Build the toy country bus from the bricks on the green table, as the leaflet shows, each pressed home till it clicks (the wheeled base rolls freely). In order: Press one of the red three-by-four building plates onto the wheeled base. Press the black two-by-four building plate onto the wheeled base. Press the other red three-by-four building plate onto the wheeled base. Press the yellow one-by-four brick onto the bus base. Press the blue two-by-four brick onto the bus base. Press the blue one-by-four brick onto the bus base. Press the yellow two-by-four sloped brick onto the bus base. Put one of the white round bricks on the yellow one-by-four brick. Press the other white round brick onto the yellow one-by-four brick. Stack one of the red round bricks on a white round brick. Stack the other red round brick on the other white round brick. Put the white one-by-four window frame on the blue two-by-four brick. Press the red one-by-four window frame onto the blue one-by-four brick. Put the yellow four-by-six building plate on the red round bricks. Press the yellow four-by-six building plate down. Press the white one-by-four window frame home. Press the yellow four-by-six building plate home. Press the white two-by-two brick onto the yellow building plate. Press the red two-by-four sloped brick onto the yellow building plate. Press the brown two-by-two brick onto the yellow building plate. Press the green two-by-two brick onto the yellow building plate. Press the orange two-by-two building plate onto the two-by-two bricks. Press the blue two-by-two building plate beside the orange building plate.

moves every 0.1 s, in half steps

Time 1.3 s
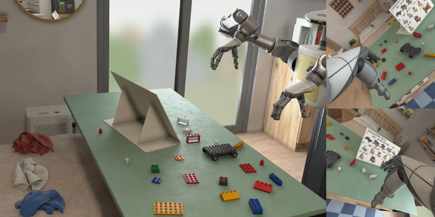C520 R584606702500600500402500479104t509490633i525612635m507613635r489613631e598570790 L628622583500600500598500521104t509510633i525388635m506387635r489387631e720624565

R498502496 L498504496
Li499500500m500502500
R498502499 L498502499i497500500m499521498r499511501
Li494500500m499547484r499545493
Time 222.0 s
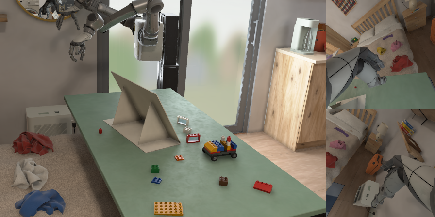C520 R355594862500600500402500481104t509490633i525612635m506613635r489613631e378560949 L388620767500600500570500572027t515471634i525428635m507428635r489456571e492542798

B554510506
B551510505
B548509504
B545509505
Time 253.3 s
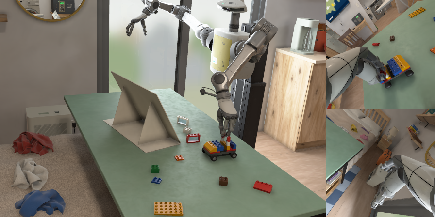C520 R464604899500600500407500465104t509490633i525612635m506613635r489613631e539573968 L576662626499600499465501594006t516463634i525441635m507440635r489454560e619562694

Lt498470488
L500514492t498470487
L500512492t498470487
L500510492t498470487
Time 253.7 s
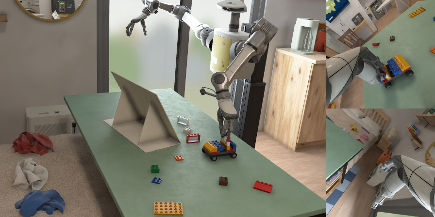C520 R464604899500600500406500465104t509490633i525612635m506613635r489613631e539573968 L576662626499600499465501594006t516463634i525441635m508440635r489454560e619562694

Lt498470488
Lt498470488
Lt498470488i497513494
L500512492t498470488
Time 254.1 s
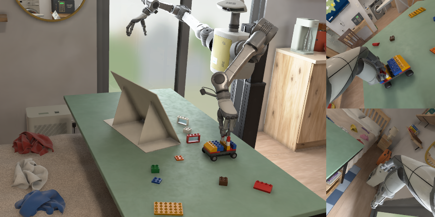C520 R464604899500600500406500465104t509490633i525612635m506613635r489613631e539573968 L576662626499600499465501594006t516463634i526442635m508440635r489454560e619562694

Lt498470488
Lt498470488i497513495
Lt498470488
Lt498470488
Lt499471489i497512495
Lt499486496i498506498m499508497
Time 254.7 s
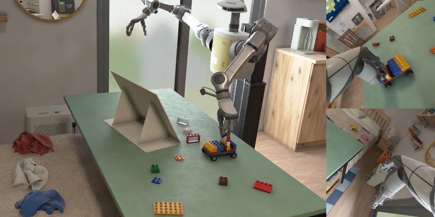C520 R464604899500600500406500465104t509490633i525612635m506613635r489613631e539573968 L576662625499600499465501594006t516463634i526442635m508440635r489454560e619562694

L500510492t500500499i499500500m500501500
L500508492t500501500i500499500m500499500
Li500499500
L499498493499498499500i500499500m500498500
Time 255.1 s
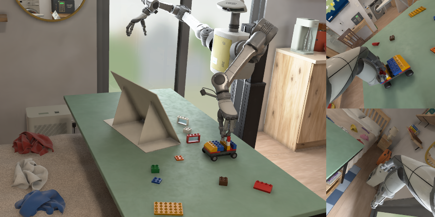C520 R464604898500600500407500465104t509490633i525612635m506613635r489613631e539573968 L576663625499600499465500594010t516466635i526440635m508439635r489454560e619562693

L497480494496498496500t500500499i500498500m500498500
L496468496493500496500t500503500i500494500m500494500r500500501
L493466496489500494500t499506499i500491500m500492500r500502505
L494476494492500494500t499504500r500503507
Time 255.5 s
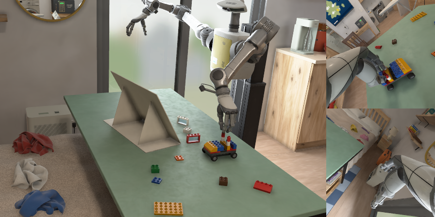C520 R464603899500600500406500465104t509490633i525612635m506613635r489613631e539572968 L576657625502600494465507593022t515470634i526432635m508432635r489455564e620559694

Lt500501500m499497500r500502507
Lt500498500r500500505
Lr500500503
L497500494t500499500i499500500r500500502
hold
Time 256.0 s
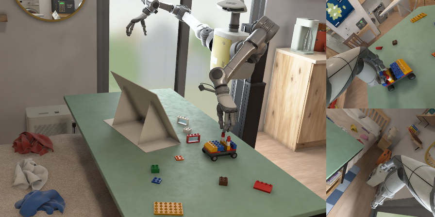C520 R464603898500600500406500465104t509490633i525612635m506613635r489613631e539572968 L576656625503600493465507593023t515469634i526430635m507430635r489457570e620559695

Lr500500501
L494500494
L492500494
hold
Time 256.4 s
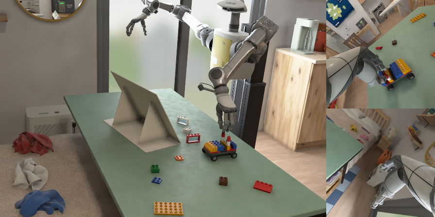C520 R464603898500600500406500465104t509490633i525612635m506613635r489613631e539572968 L575656626503600493465507593023t515469634i525430635m507430635r489457571e619559695

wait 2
Lt500498500i500502500m500501500
L499502493t501496500i500505500m500504500
Lt501496500
Lt501496500i500505500m500504500
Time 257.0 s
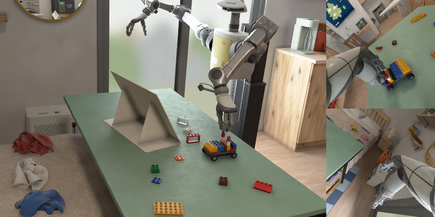C520 R464603898500600500406500465104t509490633i525612635m506613635r489613631e539572968 L575656626503600493465507593016t516466634i525434635m507433635r489457571e619559695

Lt501496500i500505500m500504500
Lm500504500
Lt501497501i500503500m500504501
Lt500499500m501500500
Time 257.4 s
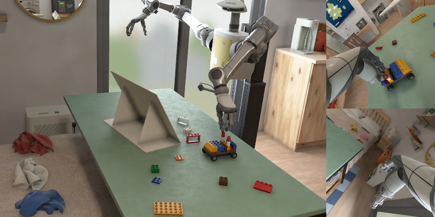C520 R464603898500600500406500465104t509490633i525612635m506613635r489613631e539572968 L575656626503600493465507593007t517462634i525439636m507438635r489457571e619559695

Lt500498500i500502500m500501500r500500499
Li501500500m500501500r499500500
Li500499500r500500501
Lt500499500i500499500r500500501
L497502494
L497506494
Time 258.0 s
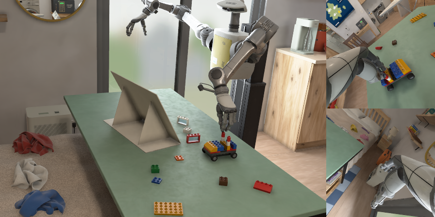C520 R464603898500600500406500465104t509490633i525612635m506613635r489613631e539572968 L575656626503600493465507593004t517459634i526440636m507439635r489457572e619559695

L497508494
L499510493
L499508493
L497506494
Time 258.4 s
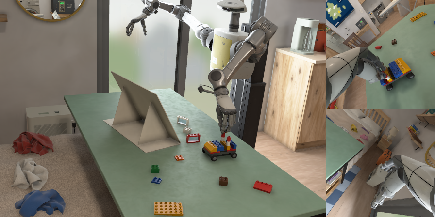C520 R464604898500600500406500465104t509490633i525612635m506613635r489613631e539572968 L575658626503600493465507593003t517459634i526440636m507439635r489457572e618560695

hold
L499502493
L499504493
hold
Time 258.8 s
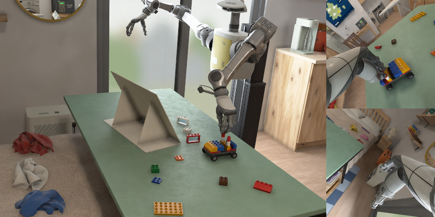C520 R464603898500600500406500465104t509490633i525612635m506613635r489613631e539572968 L575659626503600493465507593003t517459634i526440636m507439635r489457572e618560694

hold
hold
L499504493
hold
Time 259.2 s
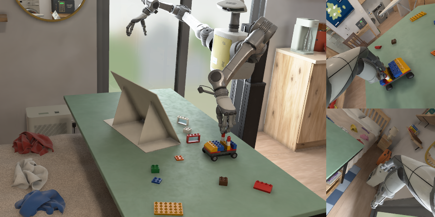C520 R464604899500600500406500465104t509490633i525612635m506613635r489613631e539572968 L575659626503600493465507593003t517459634i526440636m507440635r489457572e618560694

hold
L497502494
L497498494
L499492493
L499488493
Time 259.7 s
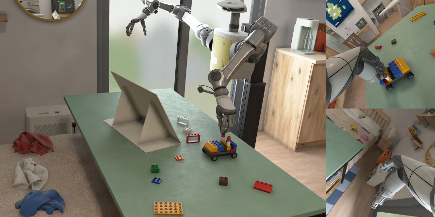C520 R464604898500600500406500465104t509490633i525612635m506613635r489613631e539572968 L575658626503600493465507593003t517459634i526440636m507439635r489457572e618560695

L499486493
L496486493
hold
hold
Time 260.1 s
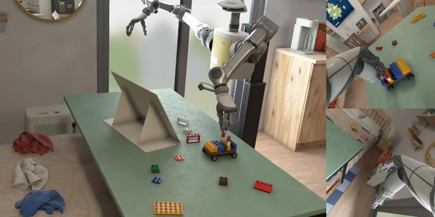C520 R464603898500600500406500465104t509490633i525612635m506613635r489613631e539572968 L575656626503600493465507593003t517459634i526440636m507439635r489457572e619559695

hold
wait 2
L499498493
hold
L499500493
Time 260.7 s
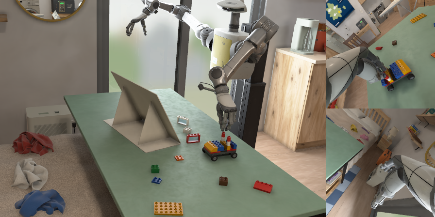C520 R464603898500600500406500465104t509490633i525612635m506613635r489613631e539572968 L575656625503600493465507593003t517459634i526440636m507439635r489457572e620559695

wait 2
L497500491
hold
L500506494
L501514496499498499500
L501514496
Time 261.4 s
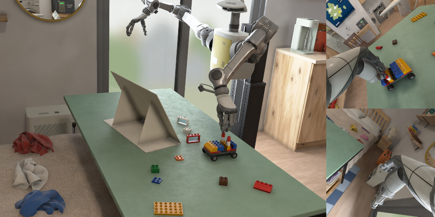C520 R464603898500600500406500465104t509490633i525612635m506613635r489613631e539572968 L576657626503600493464508593003t517459634i526440636m507439635r489457572e619559695

L497510494
L497508494
hold
L499506493
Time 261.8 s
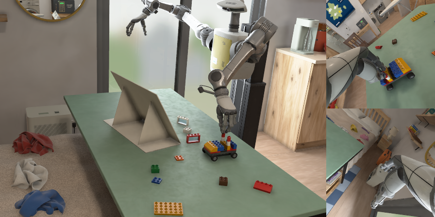C520 R464604898500600500407500465104t509490633i525612635m506613635r489613631e539572968 L575659626503600493464508593003t517459634i526440636m507439635r489457572e618560694

L499508493
hold
L499506493
hold
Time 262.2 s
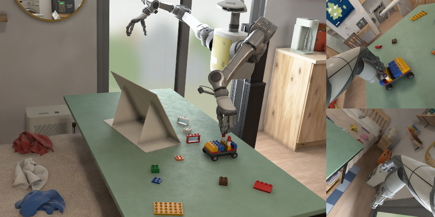C520 R464604899500600500406500465104t509490633i525612635m506613635r489613631e539572968 L575659626503600493464508593004t517459634i526440636m507439636r489457572e618560694

Lm500501500
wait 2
L499502493m500501499
L499496493
L500492492
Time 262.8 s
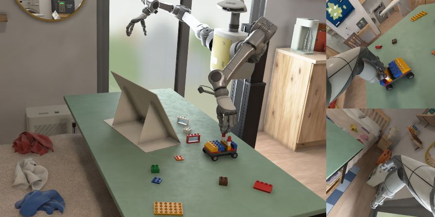C520 R464604898500600500407500465104t509490633i525612635m506613635r489613631e539572968 L576659626503600493464508593004t517460634i526440636m507440635r489457572e618560694

L499486493
L497484494
L496486493
hold
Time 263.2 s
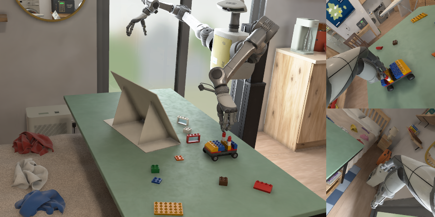C520 R464603898500600500406500465104t509490633i525612635m506613635r489613631e539572968 L576656626503600493464508593003t517459634i526440636m507440635r489457572e620559695

hold
L499498493
L499498493
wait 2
L497498494t500502500i500498500m500498501
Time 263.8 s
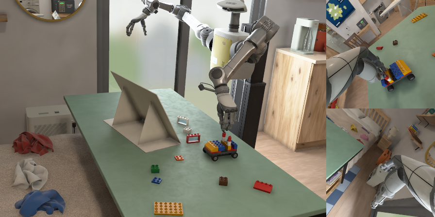C520 R464603898500600500406500465104t509490633i525612635m506613635r489613631e539572968 L576656625503600493464508593003t517459634i526440636m507440635r489457572e620559695

L496492496
L490476501500502500500m500498500
L481458510500508500500
L468444525500514500500
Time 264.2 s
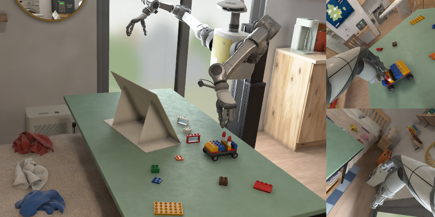C520 R464604898500600500407500465104t509490633i525612635m506613635r489613631e539572968 L574651627503600493467507594007t517461634i526438636m507438635r489457572e623557695

L455438540500518500500
L447434551501520499500
L445434550501520499500
L453444543503518500500
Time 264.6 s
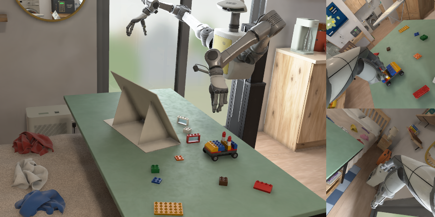C520 R464604899500600500406500465104t509490633i525612635m506613635r489613631e539572968 L564637638501600493481507598007t517461634i526438636m507438635r489457572e628551698

L463456530503514500500e559490507
L479476512
hold
hold
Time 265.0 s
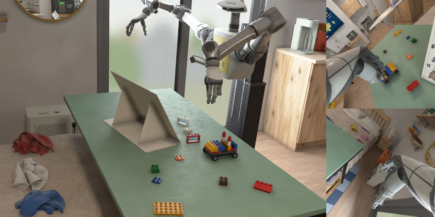C520 R464604899500600500407500465104t509490633i525612635m506613635r489613631e539572968 L560631644501600494487506599007t517461634i526438636m507438635r489457572e628549700

hold
L497500494
hold
Lt499505501i500493502m499503498
L496500493t497520503i499476504m498514484
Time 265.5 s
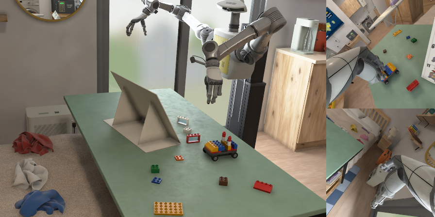C520 R464604899500600500406500465104t509490633i525612635m506613635r489613631e539572968 L560631644501600494487506599009t516462635i526436636m507438634r489457572e628549700

Lt494535501i495462501m499518464
Lt494540497i492462496m502509455
Lt496529496i493475495m501500466
Li496489497
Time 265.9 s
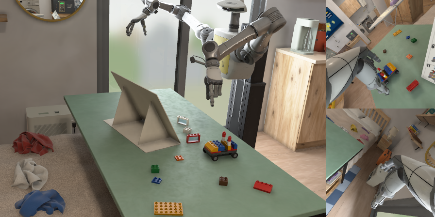C520 R464604898500600500406500465104t509490633i525612635m506613635r489613631e539572968 L560631644501600494487506599067t509505634i518391635m507454585r489457572e628549700

Li498497499
hold
B499500500
B490500501
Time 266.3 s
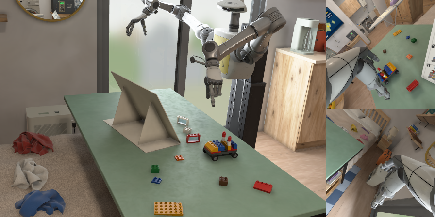C520 R464604899500600500406500465104t509490633i525612635m506613635r489613631e539572968 L560631644501600494487506599074t509510633i516388634m507453581r489457572e628549700

B475500502
B461500504
L510494499499500501500 B453500505
R504498502499500501500 L503498497 B454500505
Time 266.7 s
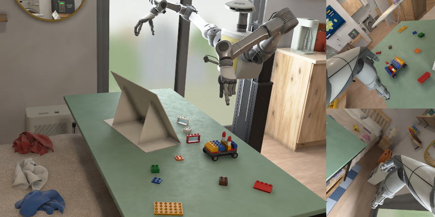C520 R480603903500600500407500463104t509490633i525612635m506613635r489613631e552572972 L579630649500600494486506599074t509510633i516388634m507453581r489457572e645549705

B463500503
B479500502
hold
hold
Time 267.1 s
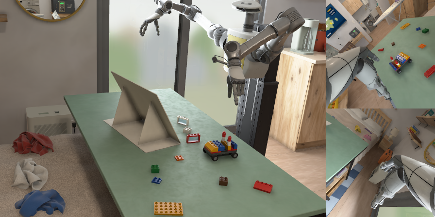C520 R486604905500600500407500463104t509490633i525612635m506613635r489613631e559573975 L586631652501600494486506599074t509510633i516388634m507453581r489457572e652549709

hold
L507492493
hold
hold
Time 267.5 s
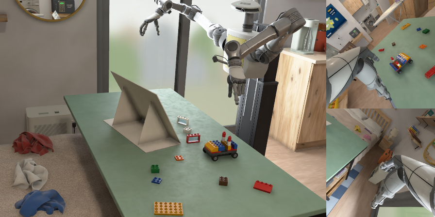C520 R487603905500600500407500463104t509490633i525612635m506613635r489613631e560572975 L587630651500600494486506599074t509510633i516388634m507453581r489457572e654549709

hold
L490502493
hold
R497500500
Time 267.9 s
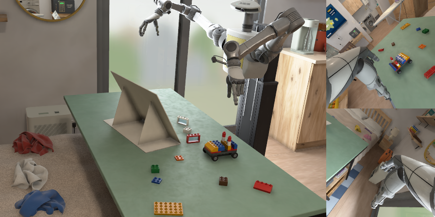C520 R486604905500600500407500463104t509490633i525612635m506613635r489613631e560572975 L586631651501600494486506599074t509510633i516388634m507453581r489457572e654549709

R500502497 Lt501496501i500502501
L497490494t501492501i500505501
L495484494t502490501i500508501
L495488494t502490500i500509500
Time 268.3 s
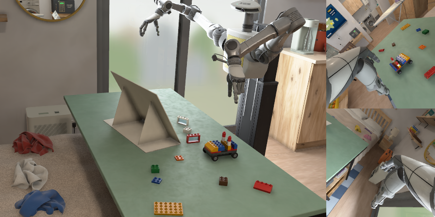C520 R486604904500600500407500463104t509490633i525612635m506613635r489613631e560572975 L586629652501600494486506599060t510500634i516396636m507453581r489457572e654548709

L496494493t502491500i500510500
Lt502491500i500510500
Lt502490500i500510500
Lt502490500i500510500
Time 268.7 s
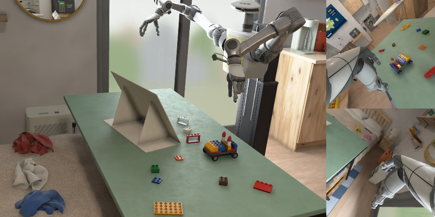C520 R486604904500600500407500463104t509490633i525612635m506613635r489613631e560572975 L586628651501600494486506599041t512488634i516409635m507453581r489457572e654548709

L499500493t502491500i500510500
L502500490t502491500i500510500
L508502488500498500500t501492500i499510500
L516502485t501493500i500507500e572518493
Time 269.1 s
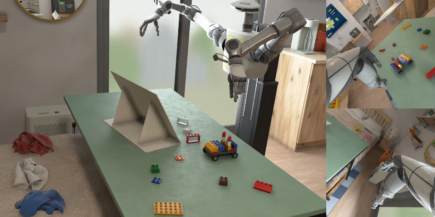C520 R486604904500600500407500463104t509490633i525612635m506613635r489613631e560572975 L588628651501600494485506599023t514477634i516422636m507453581r489457572e656549709

L525508482501496501500t501493500i500505500e580522491
L529522481t500498500i500505500e580528489
L530534483504498499500i500501500e577532489
L523538487506500500500t501494499i501508499m500500499r500500499e570528493
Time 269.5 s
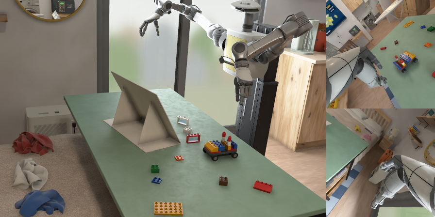C520 R486604904500600500407500463104t509490633i525612635m506613635r489613631e560572975 L595632649499600497485503599018t515473634i516426636m507453580r489457572e663552707

L512544495507502502500t500498500i500501500e557518496
L497554503507504502500t500497499i500504499e548522493
L535600500506512483500t500501500i499498500m500500501e580590469
L546660523519504477500e582660448
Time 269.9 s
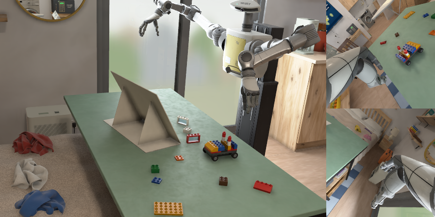C520 R485604905500600499407500463104t509490633i525612635m506613635r489613631e560572975 L607646650505600502488499599013t515470634i516429635m507453580r489457571e675565702

L402558545514516515500r500500501e523614463
L345494551505524523500e471516486
L379508564504526510500e478496494
L408542572504528502500e482500495
